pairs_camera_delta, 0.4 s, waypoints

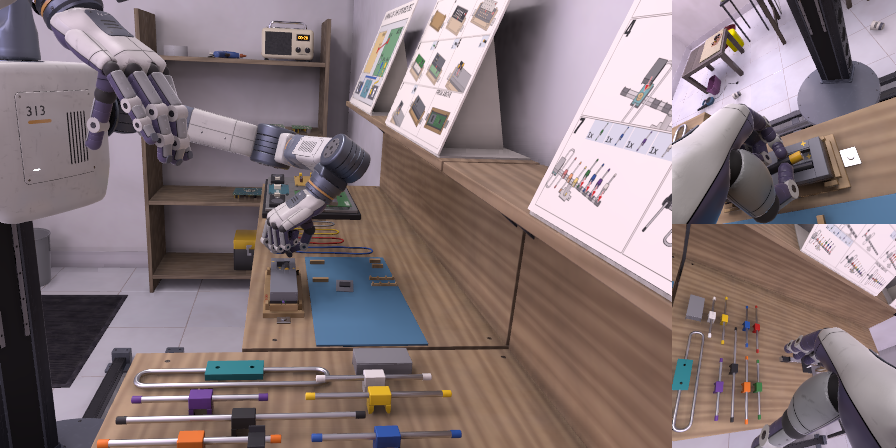R -215 -86 589, -5 96 28, 92 15 -35, 96, tips 15 -12 123, 21 106 124, 4 106 125, -13 107 122, -28 104 102. L -96 61 1067, -5 92 39, 95 -8 31, 0, tips 18 -35 106, 19 -56 108, 7 -44 69, -10 -40 62, -21 -40 56. Base. Camera 1210, 5 -96 -28

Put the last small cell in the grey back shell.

R: position x=+0 y=+0 z=+0 | L: position x=-17 y=+19 z=+4 rotation rx=+0.5 ry=+11.4 rz=+5.4 thumb thumb_x=+0 thumb_y=-1 thumb_z=-1 index index_x=+0 index_y=+2 index_z=+0 middle middle_x=+0 middle_y=+0 middle_z=+1 ring ring_x=+0 ring_y=+0 ring_z=+1 little little_x=+0 little_y=+0 little_z=+1 | base forward=+0 left=+0 turn_left=+0.0
